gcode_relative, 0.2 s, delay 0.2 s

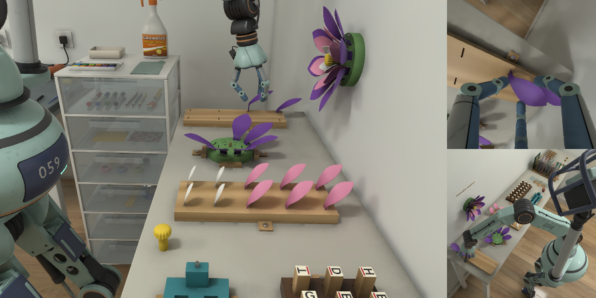R 459 436 75, 21 4 -98, 97 13 22, 50, tips 0 -32 146, 29 16 147, -30 16 147. Base. Camera 481 -534 365, -10 89 -44, 99 13 3

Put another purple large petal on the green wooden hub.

G91 G1 X-4.9 Y-13.9 Z16.1 A0.1 B-0.1 C7.5 S48.0
